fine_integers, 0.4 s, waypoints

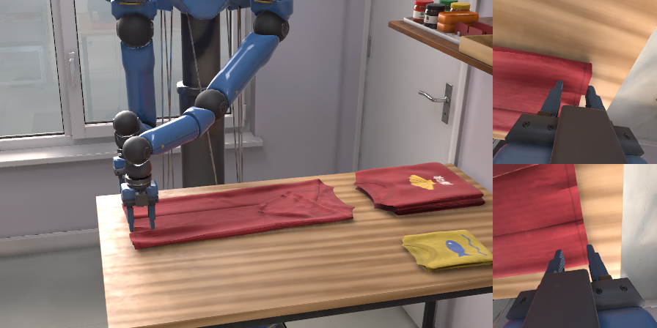R 357 -239 53, 19 3 -98, 16 -99 0, 45. L 547 -209 54, 0 0 -100, 16 -99 0, 46. Base. Camera 2230 -128 944, -91 11 -39, 12 99 1
35743,-23944,5348,-30986,-2567,-2956,4493,54651,-20888,5445,-31278,-2593,41,4602,0,0,0

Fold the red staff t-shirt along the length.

35680,-23617,2164,-31230,-2594,-889,4493,54772,-20328,2167,-31334,-2596,-11,4602,-15,6,1
